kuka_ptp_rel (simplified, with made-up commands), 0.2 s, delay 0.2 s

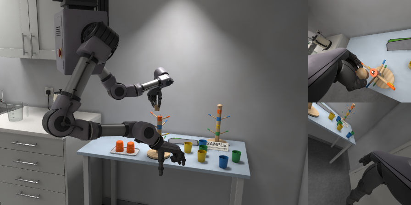R joints -37 13 121 2 -37 -5, 302 -328 1044, 17 -17 -97, 97 22 13, 96, tips 15 -12 123, 26 105 124, 5 106 125, -11 40 66, -27 37 59. L joints 30 -5 75 -30 -106 87, 549 304 1152, 1 -21 -98, 6 -98 21, 32, tips 15 -22 124, 22 -69 125, 5 -69 125, -12 -43 55, -28 -40 50. Torso joints 746. Base. Camera -251 -1255 1568, 44 87 -22, 90 -44 3

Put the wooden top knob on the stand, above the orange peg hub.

L: PTP_REL {A1 1.24, A2 0.38, A3 -4.04, A4 1.15, A5 2.64, A6 1.50}
L: GRIP(17.6)
